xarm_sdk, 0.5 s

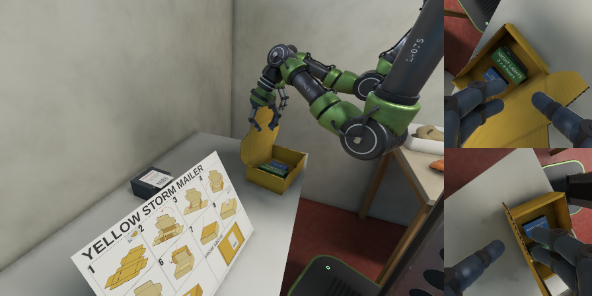R 585 -118 270, -24 3 -97, -96 11 24, 28, tips 0 -23 145, 12 22 147, -12 22 147. L 462 148 280, -7 -18 -98, 61 77 -18, 28, tips 0 23 146, 12 -21 146, -12 -22 146. Base. Camera 43 762 582, 64 -60 -48, -68 -73 0
right.set_servo_cartesian([584.8, -117.9, 269.9, 165.9, 0.0, -96.6])
right.set_gripper_position(186)
right.move_thumb(0.0, -22.9, 145.2)
right.move_index(11.5, 21.7, 146.6)
right.move_middle(-11.5, 21.8, 146.7)
left.set_servo_cartesian([462.0, 147.6, 279.5, -169.4, 3.4, 142.6])
left.set_gripper_position(185)
left.move_thumb(0.0, 23.1, 145.5)
left.move_index(11.5, -21.3, 146.4)
left.move_middle(-11.5, -21.7, 146.1)
base.move(0.0, 0.0, 0.0)

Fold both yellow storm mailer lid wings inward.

right.set_servo_cartesian([584.9, -117.9, 269.8, 165.9, 0.1, -96.6])
right.set_gripper_position(189)
right.move_thumb(0.0, -23.1, 145.2)
right.move_index(11.5, 22.1, 146.7)
right.move_middle(-11.5, 22.2, 146.8)
left.set_servo_cartesian([521.1, 185.8, 274.5, -166.7, 0.6, 119.9])
left.set_gripper_position(184)
left.move_thumb(0.0, 22.7, 145.1)
left.move_index(11.5, -21.6, 145.9)
left.move_middle(-11.5, -22.0, 146.2)
